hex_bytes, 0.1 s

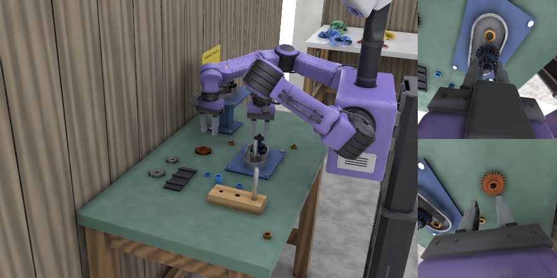R 18 715 1638, 0 100 0, -85 0 52, 36. L 195 701 1560, 0 100 0, 99 0 -14, 33. Base. Camera 807, 1 42 91, 100 -2 0

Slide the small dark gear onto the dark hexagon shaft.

8008008008008008009E48007FF819800800800B3C800800800
